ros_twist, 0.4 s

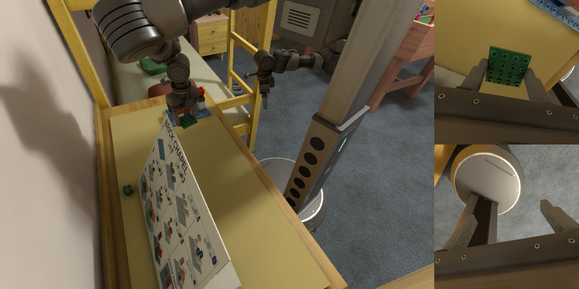R 231 16 21, -11 -14 -98, 67 -74 3, 110. L 249 467 125, 0 0 -100, -2 -100 0, 63. Base. Camera -339 788 665, 54 -43 -72, -64 -77 -1

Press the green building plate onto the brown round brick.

right_twist: {linear: {x: 0.000, y: 0.000, z: 0.000}, angular: {x: 0.00, y: 0.00, z: 0.00}}
right_gripper: {position: 0.110}
left_twist: {linear: {x: 0.224, y: -0.049, z: 0.001}, angular: {x: -0.01, y: 0.00, z: -0.21}}
left_gripper: {position: 0.053}
cmd_vel: {linear: {x: 0.000, y: 0.000}, angular: {z: 0.000}}
